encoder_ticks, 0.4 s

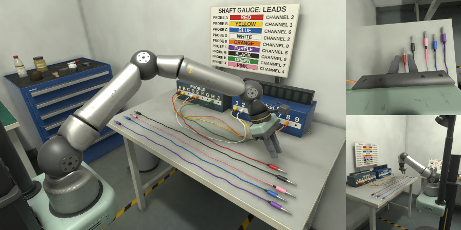R joints -4 58 -59 80 31 45 39, 572 -409 72, 1 -50 -87, -100 -2 0, 22. Torso joints 410. Base. Camera -68 -597 557, 60 64 -47, 70 -71 -7
2005,2709,1372,2961,2405,2566,2493,22,410,0,0,2048

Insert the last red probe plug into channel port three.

2009,2720,1377,2962,2409,2556,2501,22,410,0,0,2048
